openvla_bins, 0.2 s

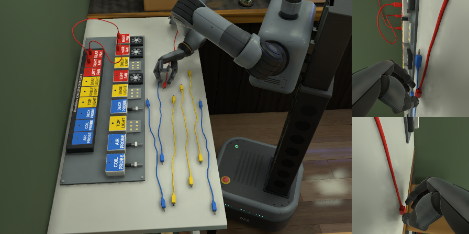R 15 -467 1802, 8 -18 98, -96 -30 2, 18, tips 17 29 123, 25 64 125, 6 64 124, -13 40 67. L -45 -154 1515, -14 99 -8, 98 15 10, 19, tips 16 -29 124, 25 -65 125, 6 -64 125, -13 -40 67. Base. Camera 1040, 0 -67 -74

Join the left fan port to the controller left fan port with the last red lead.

128 131 132 128 128 128 47 128 129 128 128 127 128 128 128 128 128 128 128 128 131 132 128 128 128 47 128 126 129 128 129 128 128 130 128 128 128 128 128 128 128
